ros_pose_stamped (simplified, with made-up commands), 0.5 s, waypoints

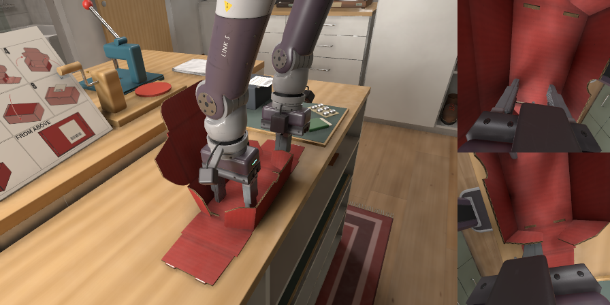R 426 -122 21, 0 17 -99, 100 1 1, 0. L 454 39 16, 1 -7 -100, -100 -1 -1, 59. Base. Camera 206 411 407, 48 -70 -53, -85 -52 -7
right_pose: {position: {x: 0.4257, y: -0.1217, z: 0.0214}, orientation: {x: -0.701, y: -0.708, z: -0.062, w: 0.058}}
right_gripper: {position: 0.0000}
left_pose: {position: {x: 0.4545, y: 0.0392, z: 0.0156}, orientation: {x: 0.709, y: -0.704, z: 0.026, w: 0.021}}
left_gripper: {position: 0.0590}
base: {forward: 0.0000, left: 0.0000, turn_left: 0.000}

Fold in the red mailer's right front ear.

right_pose: {position: {x: 0.4374, y: -0.0867, z: 0.0265}, orientation: {x: -0.701, y: -0.708, z: -0.064, w: 0.058}}
left_pose: {position: {x: 0.4513, y: 0.0391, z: 0.0071}, orientation: {x: 0.710, y: -0.703, z: 0.030, w: 0.024}}
left_gripper: {position: 0.0604}
base: {forward: -0.0001, left: 0.0000, turn_left: 0.000}
